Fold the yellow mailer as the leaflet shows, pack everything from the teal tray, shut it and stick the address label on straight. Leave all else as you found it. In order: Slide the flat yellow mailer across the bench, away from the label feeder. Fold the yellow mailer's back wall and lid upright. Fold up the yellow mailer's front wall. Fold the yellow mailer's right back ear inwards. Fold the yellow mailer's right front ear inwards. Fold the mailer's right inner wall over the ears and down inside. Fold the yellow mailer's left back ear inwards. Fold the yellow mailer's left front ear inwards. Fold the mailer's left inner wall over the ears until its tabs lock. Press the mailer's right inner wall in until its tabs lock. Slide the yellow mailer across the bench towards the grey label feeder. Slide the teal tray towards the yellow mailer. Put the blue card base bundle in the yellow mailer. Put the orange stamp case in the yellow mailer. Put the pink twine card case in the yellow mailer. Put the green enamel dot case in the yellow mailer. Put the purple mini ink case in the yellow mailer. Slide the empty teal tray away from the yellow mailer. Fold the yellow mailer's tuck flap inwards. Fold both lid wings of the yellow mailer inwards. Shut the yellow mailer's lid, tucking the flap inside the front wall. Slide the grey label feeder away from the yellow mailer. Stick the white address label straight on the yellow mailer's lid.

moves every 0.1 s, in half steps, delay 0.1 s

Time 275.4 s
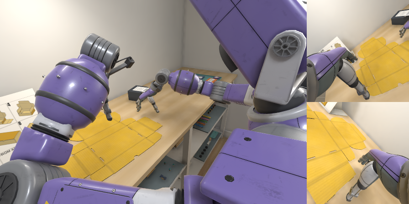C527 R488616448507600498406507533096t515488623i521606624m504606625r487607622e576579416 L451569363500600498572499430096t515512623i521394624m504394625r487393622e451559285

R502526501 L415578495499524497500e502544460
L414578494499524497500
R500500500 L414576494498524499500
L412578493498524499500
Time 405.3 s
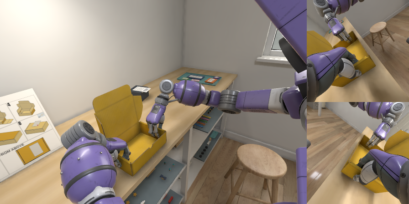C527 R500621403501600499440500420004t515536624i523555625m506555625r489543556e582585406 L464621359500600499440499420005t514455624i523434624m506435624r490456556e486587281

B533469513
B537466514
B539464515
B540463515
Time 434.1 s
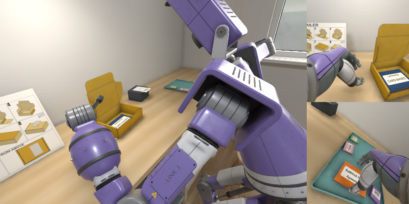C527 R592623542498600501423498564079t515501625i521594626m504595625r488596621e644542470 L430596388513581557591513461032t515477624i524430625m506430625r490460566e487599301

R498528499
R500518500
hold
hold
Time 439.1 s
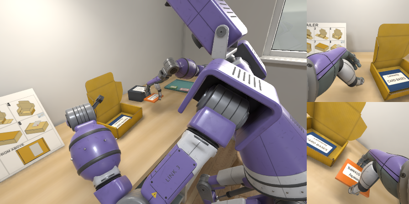C527 R494605469498600501415498553070t515502624i521587625m504588625r488587621e582578493 L430596388513581557591513461032t515477624i524430625m506430625r490460566e487599301

R413500433502496501500
R412498432500496500500e393510459
R413498435499496502500e403500457
R413498433501496503500
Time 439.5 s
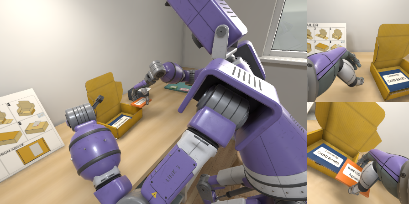C527 R476604455498600501414498550070t515502624i521587625m504588625r488587621e558583485 L430596388513581557591513461032t515477624i524430625m506430625r490460566e487599301

R417500434501496503500
R413500433499496502500
R416506436500496500500
R424514444
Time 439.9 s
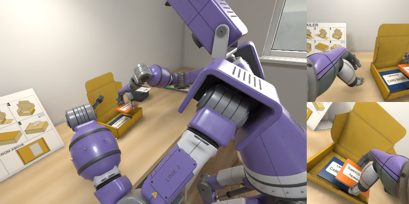C527 R456605439498600501412498548070t515502624i521587625m504588625r488587621e535582470 L430596388513581557591513461032t515477624i524430625m506430625r490460566e487599301

R449536461499498502500
R477558484e496520483
R496572498e514526497
R499568502
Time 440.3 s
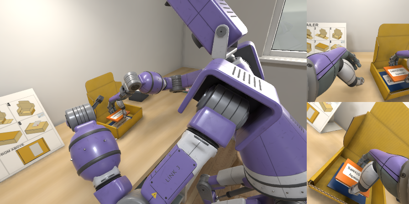C527 R448613434498600501412498547070t515502624i521587625m504588625r488587621e531584465 L430596388513581557591513461032t515477624i524430625m506430625r490460566e487599301

R500554500
R502536501
R501516503
hold
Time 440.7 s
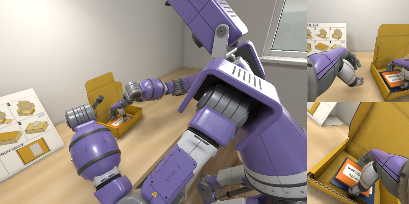C527 R449623434497600501412497547070t515502624i521587625m504588625r488587621e534589464 L430596388513581557591513461032t515477624i524430625m506430625r490460566e487599301

R500500500
hold
Rt500513500i499493500m500497499r500498500
Rt500504500i500498500m500499500r500499500
R500498500t500499500i500501500m500501500r500501500
Rt500499500i500501500m500501500r500502500
Rt500498500i500502500m500502500r500503500
Rt500498500i500503500m500503500r500503500
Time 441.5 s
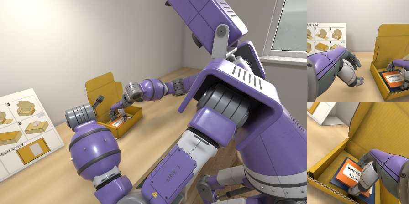C527 R449623434497600501412497547074t515500624i521589625m504589625r488588621e534589464 L430596388513581557591513461032t515477624i524430625m506430625r490460566e487599301

Rt500496500i500506500m500506500r500506500
Rt500499500r500506500
Rm500503500
hold
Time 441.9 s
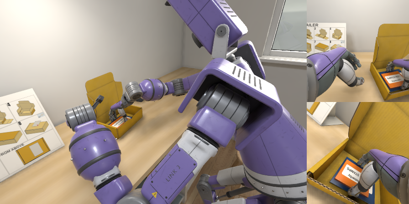C527 R449623434497600501412497547082t515497624i521594625m504594625r487594621e534589464 L430596388513581557591513461032t515477624i524430625m506430625r490460566e487599301

R500498500
R500486500
R500470500
R500448500
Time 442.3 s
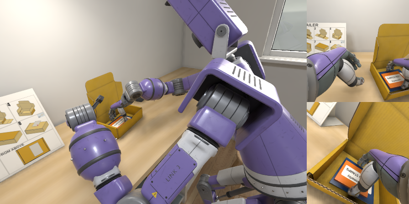C527 R449621434497600501412497547082t515498624i521595625m504595625r487596621e534589464 L430596388513581557591513461032t515477624i524430625m506430625r490460566e487599301

R500430500
R508422508
R521430522e502464527
R545456547
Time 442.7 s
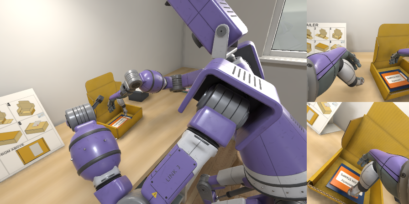C527 R450607435497600501412497547082t515498624i521595625m504595625r487596621e531584465 L430596388513581557591513461032t515477624i524430625m506430625r490460566e487599301

R566486569
R577502580
R578504578
R579504581501498498500
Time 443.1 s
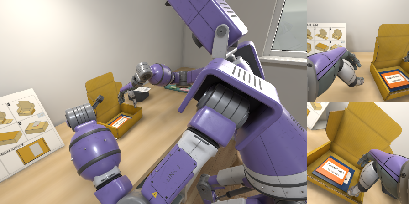C527 R463604449497600501412497547082t515498624i521595625m504595625r488596621e542582476 L430596388513581557591513461032t515477624i524430625m506430625r490460566e487599301

R577504580e597490554
R577504580e601484549
R579504581e608480543
R578504578e610476533
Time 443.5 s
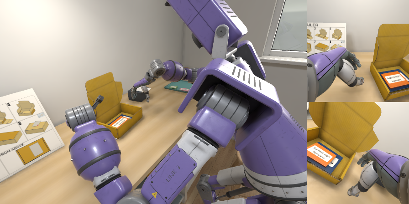C527 R480604466497600501411497546082t515498624i521595625m504595625r488596621e563581488 L430596388513581557591513461032t515477624i524430625m506430625r490460566e487599301

R579502581e612466528
R576502578
R577502580
R577502580
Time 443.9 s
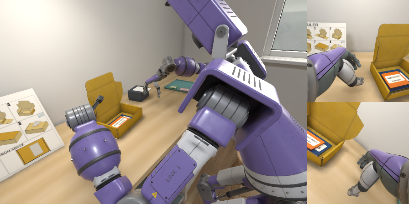C527 R496605482497600501411497546082t515498624i521595625m504595625r488596621e587575494 L430596388513581557591513461032t515477624i524430625m506430625r490460566e487599301

R577502580
R577502580
R577502580500498500500
R579502581
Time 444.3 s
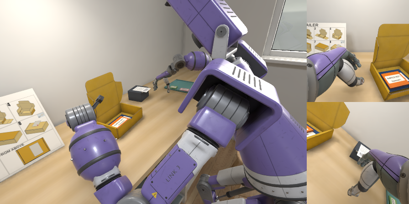C527 R512605499497600501411497546082t515498624i521595625m504595625r488596621e608561493 L430596388513581557591513461032t515477624i524430625m506430625r490460566e487599301

R578500578
R578502578
R579502581e540442473
R579502581e532460477
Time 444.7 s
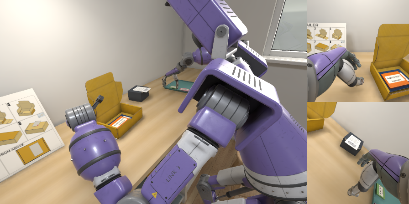C527 R529606516497600501411497545082t515498624i521595625m504595625r488596621e622544488 L430596388513581557591513461032t515477624i524430625m506430625r490460566e487599301

R577500580
R579502581
R578504578
R573506574
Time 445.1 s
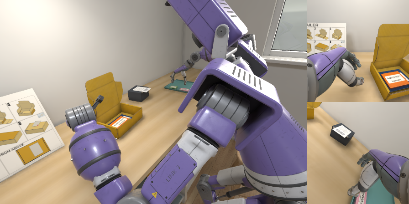C527 R545606533497600501411497545082t515498624i521595625m504595625r488596621e627537484 L430596388513581557591513461032t515477624i524430625m506430625r490460566e487599301

R567512568
R551528554501498498500
R533542536
R518554519
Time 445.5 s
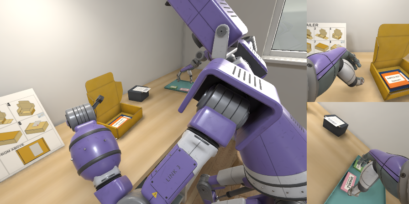C527 R558610546497600501411497545082t515498624i521595625m504595625r488596621e629540483 L430596388513581557591513461032t515477624i524430625m506430625r490460566e487599301

R507554505
R500534500
R500512500
hold
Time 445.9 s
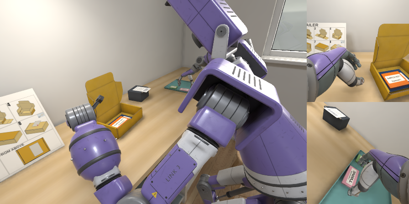C527 R559619547498600501411497545082t515498624i521595625m504595625r488596621e627544485 L430596388513581557591513461032t515477624i524430625m506430625r490460566e487599301

hold
R496504498t500502500i500498500m500498500r500498500
R494506499
R494508499
R494508499
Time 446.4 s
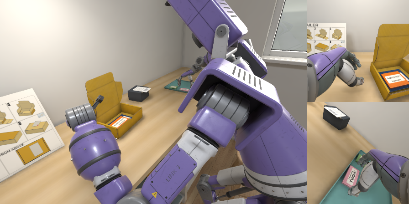C527 R559620547498600501410497544079t515500624i521593625m504593625r488594621e626544486 L430596388513581557591513461032t515477624i524430625m506430625r490460566e487599301

R496516498
R498526499
R500532500
R500530500
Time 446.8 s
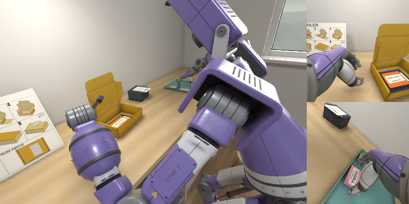C527 R558623547498600501410497545078t516500624i521593625m504593625r488594621e625545486 L430596388513581557591513461032t515477624i524430625m506430625r490460566e487599301

R500518500
hold
Rt499501501
hold
Rt499506501i500496500m500497500r500497500
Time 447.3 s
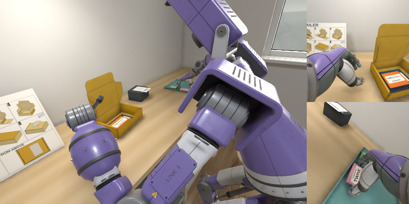C527 R558626547498600501411498545078t515500624i521593625m504593625r488594621e624547487 L430596388513581557591513461032t515477624i524430625m506430625r490460566e487599301

Rt499505500i500494500m500495500r500495500
R500504500t500504500i500494500m500495500r500495500
R500502500t500504500i500494500m500495500r500495500
Rt500505500i500494500m500495500r500495500
